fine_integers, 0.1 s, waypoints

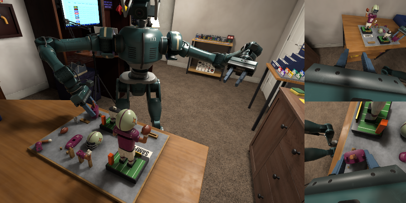R 423 -262 853, 4 50 -87, 100 -9 0, 54. L 535 347 1062, 51 -67 -54, -79 -61 -1, 40. Base. Camera 1091 -107 1306, -84 17 -51, 15 99 7
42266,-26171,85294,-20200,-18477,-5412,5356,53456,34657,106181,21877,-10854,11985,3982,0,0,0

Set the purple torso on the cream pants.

42961,-25548,88976,-22800,-15838,-6200,4361,53424,34666,106241,21875,-10855,11990,3983,42,-12,5
